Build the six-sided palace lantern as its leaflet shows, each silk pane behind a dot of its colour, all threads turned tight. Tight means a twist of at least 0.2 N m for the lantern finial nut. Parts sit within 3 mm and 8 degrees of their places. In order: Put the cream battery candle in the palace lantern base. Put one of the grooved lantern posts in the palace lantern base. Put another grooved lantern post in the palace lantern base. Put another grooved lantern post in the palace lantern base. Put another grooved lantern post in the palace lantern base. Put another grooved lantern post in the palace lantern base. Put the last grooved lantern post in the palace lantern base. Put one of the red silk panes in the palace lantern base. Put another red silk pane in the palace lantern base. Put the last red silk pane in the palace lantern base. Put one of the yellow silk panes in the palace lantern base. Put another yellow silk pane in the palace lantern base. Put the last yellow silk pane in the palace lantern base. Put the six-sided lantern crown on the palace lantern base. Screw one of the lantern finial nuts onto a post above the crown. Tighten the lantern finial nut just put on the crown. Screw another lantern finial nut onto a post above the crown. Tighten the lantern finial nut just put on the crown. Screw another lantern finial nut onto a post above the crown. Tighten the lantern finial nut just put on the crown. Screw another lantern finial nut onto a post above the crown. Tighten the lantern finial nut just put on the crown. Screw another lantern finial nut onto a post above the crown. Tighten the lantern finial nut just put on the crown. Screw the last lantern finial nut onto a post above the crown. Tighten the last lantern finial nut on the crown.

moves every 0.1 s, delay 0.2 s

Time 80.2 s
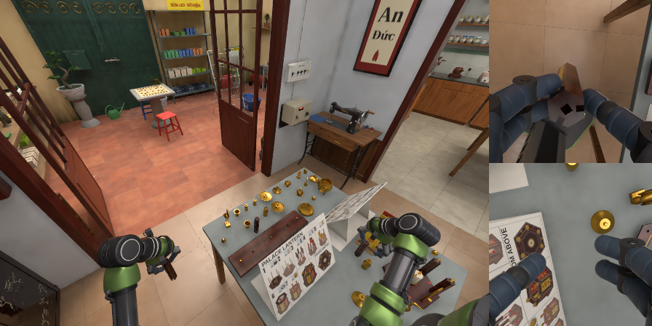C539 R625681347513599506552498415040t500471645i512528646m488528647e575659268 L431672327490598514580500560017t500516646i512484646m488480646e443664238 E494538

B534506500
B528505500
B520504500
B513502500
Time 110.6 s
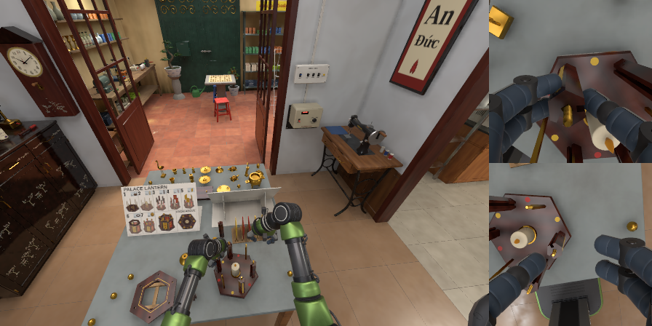C538 R518687357500599517600500502040t500471646i512528646m488528646e550661268 L468726355489599512574500568017t500517646i512484646m488480646e447662252 E494538

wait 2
Lt500496499i500501500m500505499
Lt500500501i500501500m500501500
Lt500502500i500498500m500499500
Lt500503500i500497500m500497500
Lt500503499i500495500m500496500
L500499499t500509500i500491500m500492500
Lt500512500i500488500m500490500
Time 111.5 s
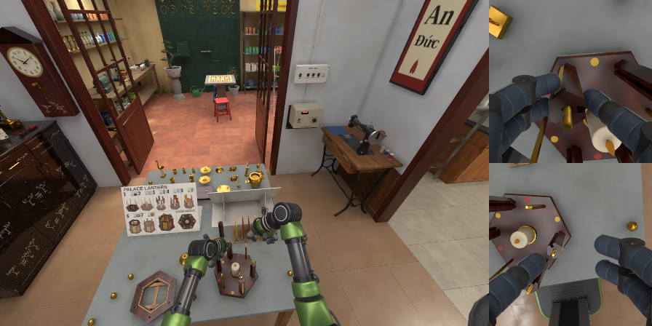C538 R518687357500599517600500502040t500471646i512528646m488528646e550661268 L468726355489599512574500568022t500519646i512482646m488478646e447662252 E494538

Lm500494500
Lm500498500
hold
L500499499
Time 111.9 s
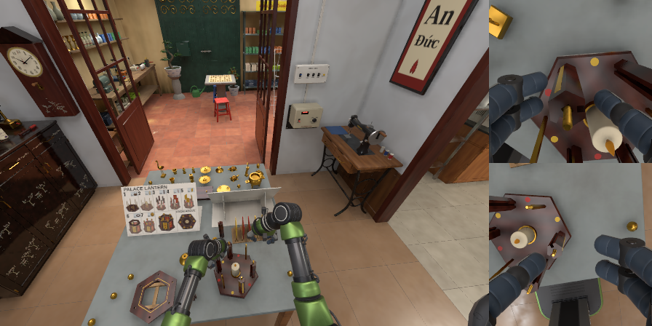C538 R518687357500599517600500502040t500471646i512528646m488528646e550661268 L468726355489599512574500568044t500531646i512471647m488469647e447662252 E494538

L500498499
L500492499
L500484499
L500471499
L500460499
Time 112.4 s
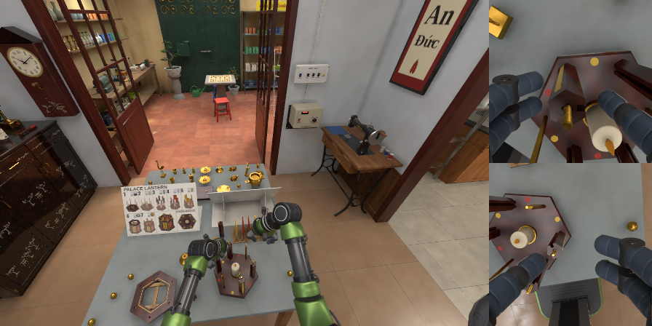C538 R518687357500599517600500502040t500471646i512528646m488528646e550661268 L468725355489599512574500568045t500532646i512470647m488469647e447662251 E494538

L494454491500501500500
L485456477500504500500
L474467461500507501500
L465481449500510501500
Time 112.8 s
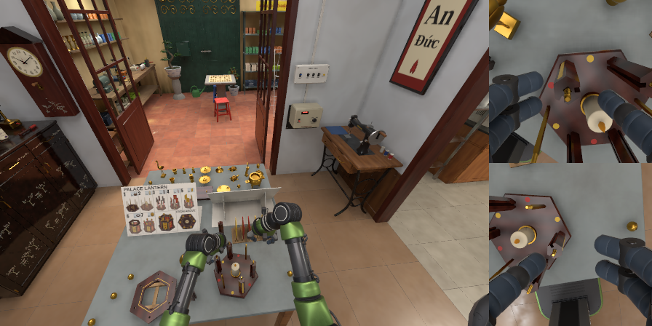C539 R518687357500599517600500502040t500471646i512528646m488528646e550661268 L467711354489599512574499567045t500532646i512469647m488469647e446663248 E494538

L459495443499512501500
L456505443499513501500
L456517453499515501500
L459530469500516500500
